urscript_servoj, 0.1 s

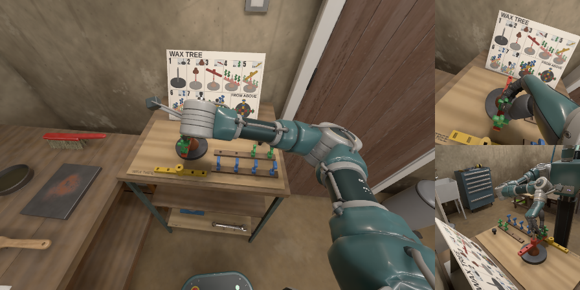R joints 74 26 -73 118 38 -93 104, 525 68 988, 13 36 -92, 96 -26 4, 3, tips 16 38 124, 24 55 125, 7 57 125, -11 43 56, -22 42 51. Torso joints 657. Camera 132 -8 1376, 66 -5 -75, -8 -100 0
servoj([1.2941, 0.4492, -1.2692, 2.0525, 0.6695, -1.6194, 1.8100])
rq_move(248)
set_thumb([0.016, 0.038, 0.124])
set_index([0.024, 0.055, 0.125])
set_middle([0.007, 0.057, 0.125])
set_ring([-0.011, 0.043, 0.056])
set_little([-0.022, 0.042, 0.051])
set_torso([0.657])

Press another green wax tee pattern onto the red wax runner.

rq_move(255)
set_thumb([0.016, 0.041, 0.123])
set_index([0.023, 0.054, 0.125])
set_middle([0.007, 0.056, 0.125])
set_ring([-0.011, 0.043, 0.055])
